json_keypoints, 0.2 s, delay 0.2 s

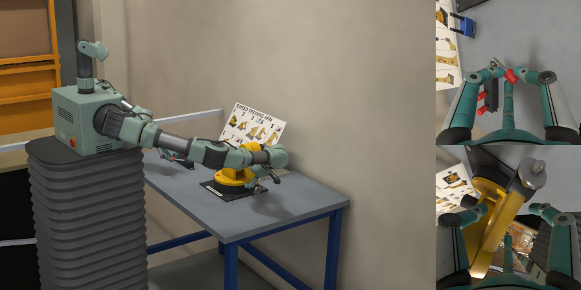R 578 -326 142, 6 80 -59, -100 8 0, 80, tips 0 -48 147, 42 24 147, -42 24 147. L 514 159 82, 43 -36 -82, -86 -43 -27, 19, tips 0 19 146, 13 -8 145, -16 -9 146. Base. Camera -850 -2006 1059, 57 75 -34, 80 -60 1
{"right": {"points": [571.1, -422.7, 213.6, 628.0, -330.3, 142.3, 528.6, -322.6, 142.5], "thumb": [0.0, -47.8, 146.6], "index": [41.6, 23.7, 146.9], "middle": [-41.5, 23.6, 146.8]}, "left": {"points": [461.5, 202.3, 180.6, 496.7, 150.3, 76.5, 530.6, 167.1, 86.9], "thumb": [0.0, 18.7, 146.1], "index": [13.3, -7.8, 144.7], "middle": [-16.2, -9.2, 146.1]}, "base": [0.0, 0.0, 0.000]}

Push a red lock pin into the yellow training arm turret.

{"right": {"points": [571.0, -422.8, 213.7, 628.0, -330.3, 142.3, 528.5, -322.7, 142.6], "thumb": [0.0, -47.6, 146.7], "index": [41.1, 24.1, 147.0], "middle": [-41.9, 23.6, 146.8]}, "left": {"points": [467.8, 208.3, 206.8, 504.3, 155.0, 105.0, 523.2, 170.8, 106.5], "thumb": [0.0, 16.0, 145.1], "index": [12.9, -7.4, 144.5], "middle": [-13.6, -5.9, 144.4]}}
